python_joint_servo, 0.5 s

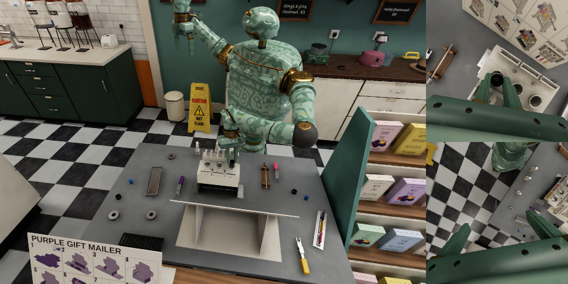R joints 149 46 -102 104 -99 138 -172, 344 -226 551, 0 0 -100, 0 100 0, 110. L joints 87 44 -96 123 111 -121 7, 399 217 192, 13 28 -95, 91 -42 0, 24. Torso joints 384. Base. Camera 860 673 858, -46 -60 -66, -79 61 1
right.servo_j([2.608, 0.811, -1.782, 1.816, -1.733, 2.408, -3.002])
right.gripper.move(0.110)
left.servo_j([1.525, 0.763, -1.677, 2.145, 1.932, -2.119, 0.118])
left.gripper.move(0.024)
torso.move(0.384)
base.move(0.000, 0.000, 0.000)

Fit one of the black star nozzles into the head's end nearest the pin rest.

left.servo_j([1.478, 0.758, -1.680, 2.125, 1.871, -2.095, 0.098])
left.gripper.move(0.020)
